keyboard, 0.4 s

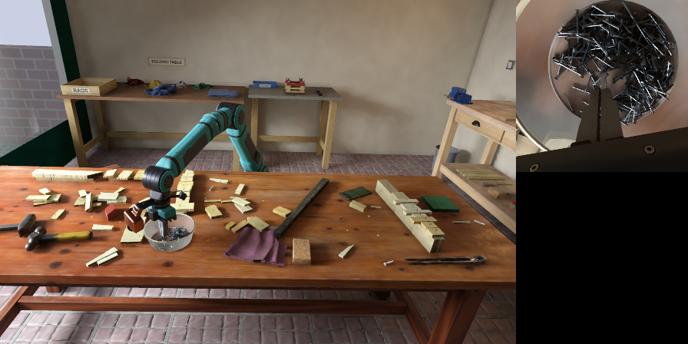R -324 741 989, 0 100 0, 76 0 -65, 1. Base. Camera 1543, 2 44 90, 100 -4 0

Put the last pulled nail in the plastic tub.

> z24
